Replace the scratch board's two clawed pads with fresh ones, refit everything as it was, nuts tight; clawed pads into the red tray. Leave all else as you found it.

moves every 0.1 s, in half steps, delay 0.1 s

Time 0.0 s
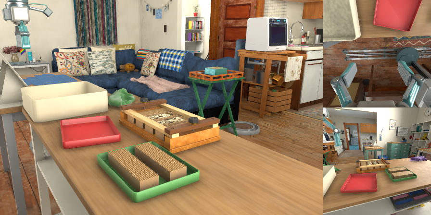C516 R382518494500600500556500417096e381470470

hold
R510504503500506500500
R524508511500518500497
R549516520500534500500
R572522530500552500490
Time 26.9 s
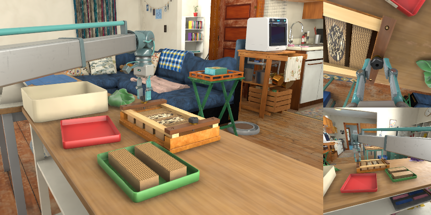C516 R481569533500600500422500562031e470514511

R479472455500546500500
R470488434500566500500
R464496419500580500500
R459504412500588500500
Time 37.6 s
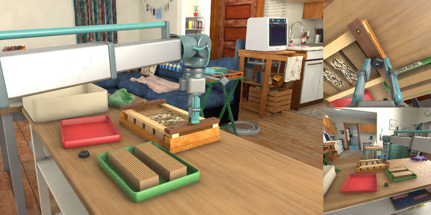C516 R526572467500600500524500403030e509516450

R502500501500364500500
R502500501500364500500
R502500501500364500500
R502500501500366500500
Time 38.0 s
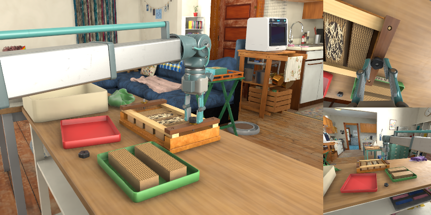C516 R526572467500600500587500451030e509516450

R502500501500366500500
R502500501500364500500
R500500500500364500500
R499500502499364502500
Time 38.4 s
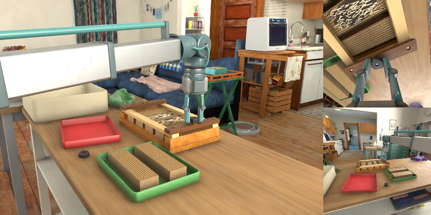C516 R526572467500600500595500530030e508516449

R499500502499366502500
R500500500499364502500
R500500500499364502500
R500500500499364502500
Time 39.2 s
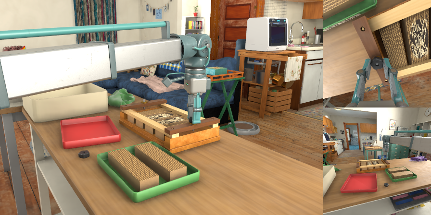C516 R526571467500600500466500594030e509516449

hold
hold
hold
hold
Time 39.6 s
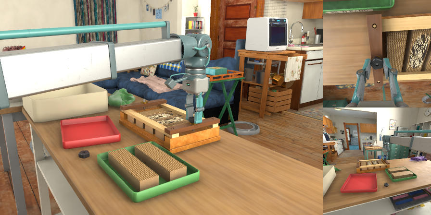C516 R526571467500600500446500584030e509516449

R500500500500502500510
R500500500500506500509
R500500500500526500500
R500500500500550500500
R500500500500586500500
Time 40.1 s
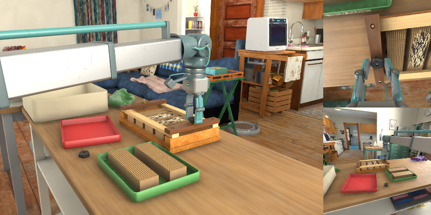C516 R526571467500600500453500588040e509516449

R500500500500612500500
R500500500500630500500
R500500500500636500500
R500500500500636500500
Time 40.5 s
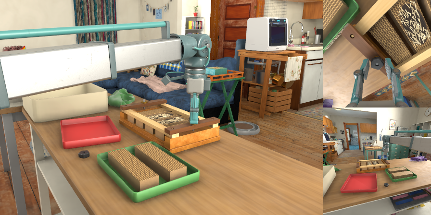C516 R526571467500600500528500596040e509516449

R500500500500636500500
R500500500500636500500
R500500500500638500500
R500500500499638502500
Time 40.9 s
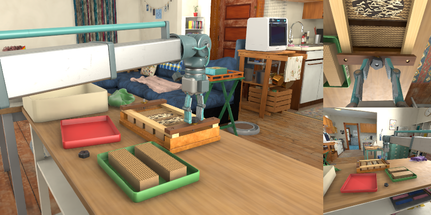C516 R526571467500600500585500553040e509516449

R500500500499638502500
R500500500500636500500
R500500500500636500500
R500500500500636500500
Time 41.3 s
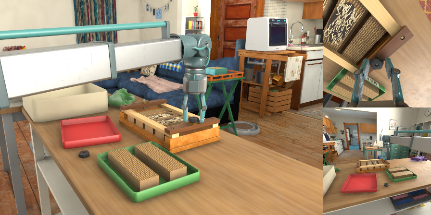C516 R526571467500600500596500473040e509516449

R500500500500638500500
R500500500500638500500
R500500500500636500500
R500500500500636500500
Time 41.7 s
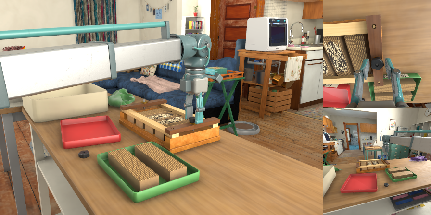C516 R526571467500600500544500410040e509516449

R500500500500636500500
R500500500500638500500
R500500500500638500500
R500500500500636500500
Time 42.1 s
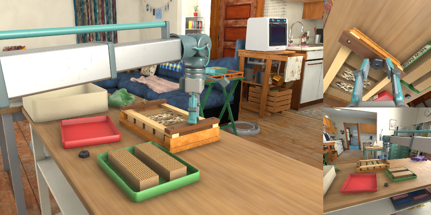C516 R526571467500600500464500407040e509516450

R500500500500636500500
R500500500500636500500
R500500500500638500500
R500500500500638500500
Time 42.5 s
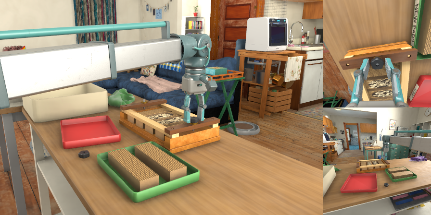C516 R526571467500600500403500474040e509516450

R500500500500634500500
R500500500500614500500
R500500500500584500488
R500500500500528500500
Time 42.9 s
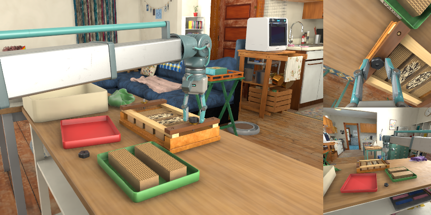C516 R526571467500600500410500543040e509516450

R500500500500474500500
R500500500500422500500
R500500500500388500500
R500500500501370498495
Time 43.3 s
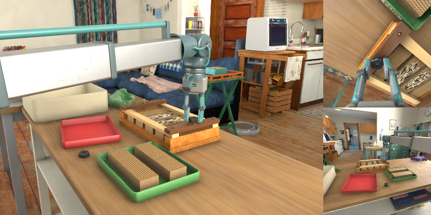C516 R526571467500600500402500521031e509516450

R500500500500364500500
R500500500500362500500
R500500500500362500500
R500500500500362500500
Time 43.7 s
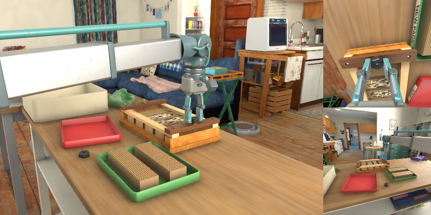C516 R526571467500600500418500443030e509516450

R500500500500364500500
R500500500500364500500
R500500500500362500500
R500500500500362500500
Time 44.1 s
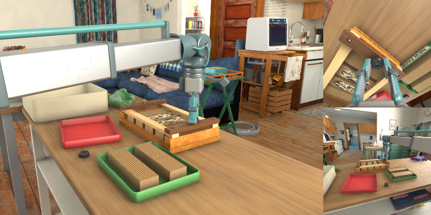C516 R526571467500600500487500401030e509516450

R502500501500362500500
R502500501500362500500
R502500501500362500500
R502500501500362500500
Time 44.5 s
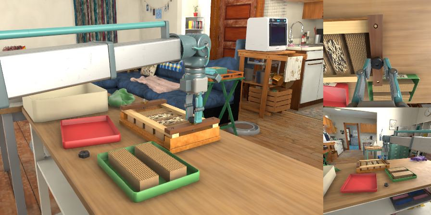C516 R526571467500600500565500424030e508516450

R502500501500364500500
R502500501500364500500
R502500501499362502500
R500500500499362502500
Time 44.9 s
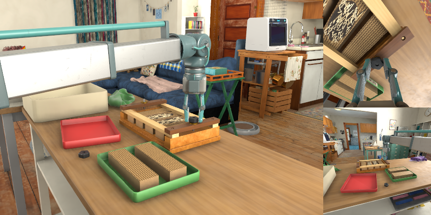C516 R526571467501600500600499497030e508516449

R500500500499362502500
R500500500499362502500
R500500500499362502500
R500500500499362502500
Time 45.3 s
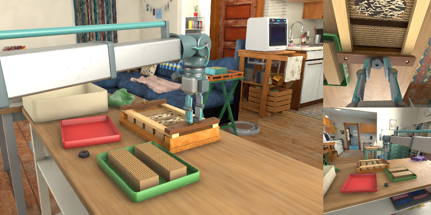C516 R526571467500600500569500572030e508516449

R500500500499362502500
R500500500500362500500
R500500500500366500500
R500500500500386500500
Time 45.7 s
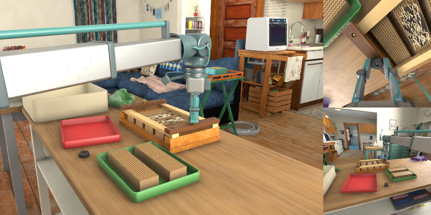C516 R526571467500600500483500599030e509516449

R500500500500412500500
R500500500500448500500
hold
hold
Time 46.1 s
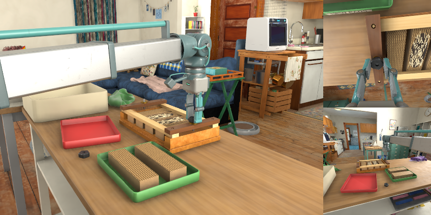C516 R526571467500600500447500584030e509516449

hold
hold
R500500500500502500510
R500500500500506500500
R500500500500526500500
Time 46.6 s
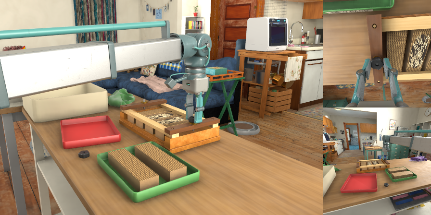C516 R526571467500600500447500585040e509516449

R500500500500550500500
R500500500500586500500
R500500500500612500500
R500500500500630500500
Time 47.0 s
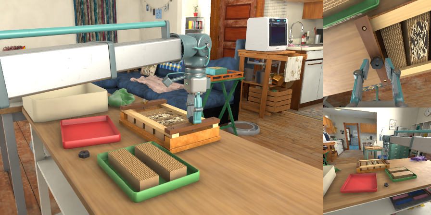C516 R526571467500600500488500599040e509516449

R500500500500636500500
R500500500500636500500
R500500500500636500500
R500500500500636500500
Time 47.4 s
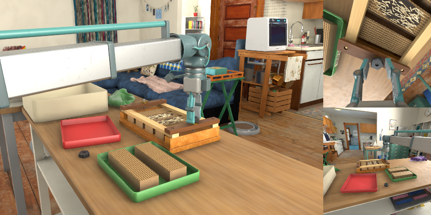C516 R526571467500600500556500583040e509516449

R500500500500638500500
R500500500500638500500
R500500500500638500500
R500500500500636500500
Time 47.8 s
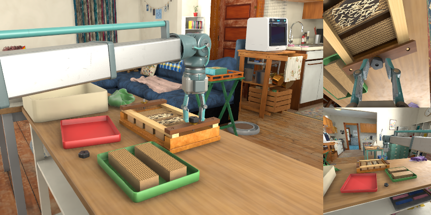C516 R526571467500600500599500514040e508516449

R500500500500636500500
R500500500500636500500
R500500500500636500500
R500500500500638500500
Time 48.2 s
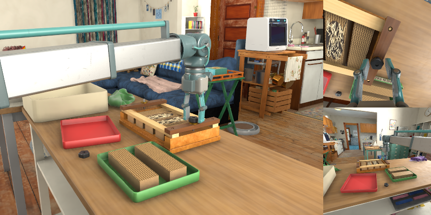C516 R526571467500600500577500436040e508516449

R500500500502638501500
R500500500502638501500
R500500500500636500500
R500500500500636500500
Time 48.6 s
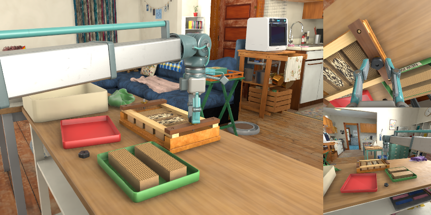C516 R526571467500600500504500400040e509516449

R500500500500636500500
R500500500500636500500
R500500500500638500500
R500500500500638500500
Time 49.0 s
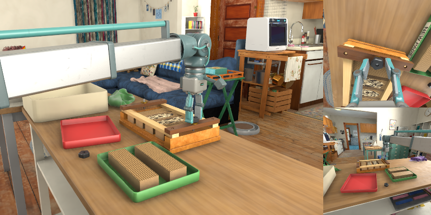C516 R526571467500600500429500429040e509516449

R500500500500638500500
R500500500500636500500
R500500500500632500500
R500500500500614500500
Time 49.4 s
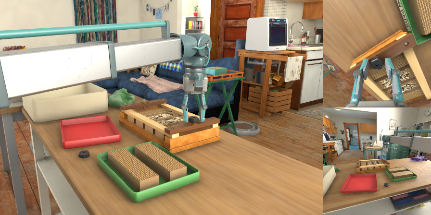C516 R526571467500600500400500505040e509516450

R500500500500584500487
R500500500500530500500
R500500500500476500500
R500500500500422500500
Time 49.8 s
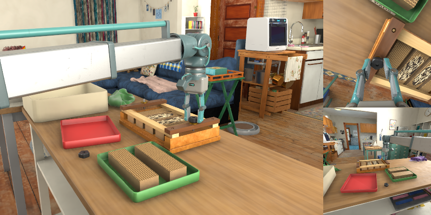C516 R526571467500600500411500545031e509516450

R500500500500388500500
R500500500500370500494
R500500500500364500500
R500500500500362500500
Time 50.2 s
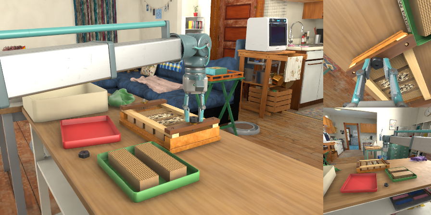C516 R526571467500600500402500482031e509516450

R500500500500362500500
R500500500500362500500
R500500500500362500500
R500500500500362500500
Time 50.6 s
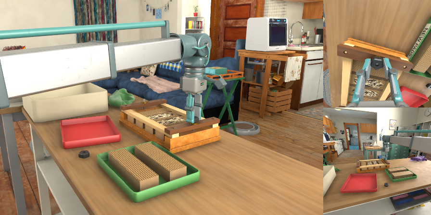C516 R526571467500600500448500415031e509516450

R500500500500362500500
R500500500500362500500
R500500500500364500500
R500500500500364500500
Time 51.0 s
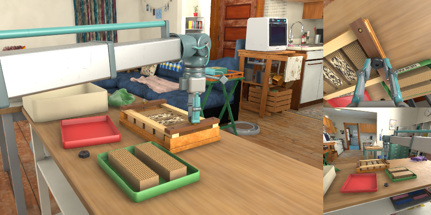C516 R526571467500600500529500404031e508516450

R500500500500362500500
R500500500500362500500
R500500500500362500500
R500500500499362502500
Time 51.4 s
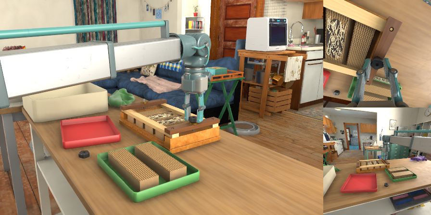C516 R526571467501600500590499457031e508516449

R500500500499362502500
R500500500499362502500
R500500500502362501500
R500500500502362501500
